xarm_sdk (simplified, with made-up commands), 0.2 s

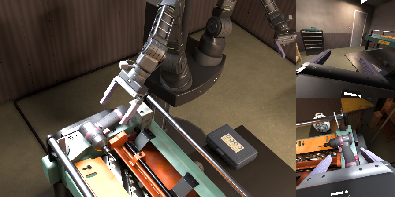R 171 -709 240, -14 -61 -78, -98 19 3, 110. L 456 276 127, 76 -63 -14, -65 -75 -15, 110. Camera 858 -1438 1269, -43 58 -69, 76 64 7
right.set_servo_cartesian([170.8, -708.6, 240.5, 178.0, -38.7, -99.5])
right.set_gripper_position(850)
left.set_servo_cartesian([456.3, 275.7, 127.3, -132.5, -78.4, -87.8])
left.set_gripper_position(850)

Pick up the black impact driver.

right.set_servo_cartesian([168.4, -714.0, 234.2, 178.0, -38.8, -99.0])
right.set_gripper_position(603)
left.set_servo_cartesian([456.4, 275.6, 127.3, -132.4, -78.4, -87.9])
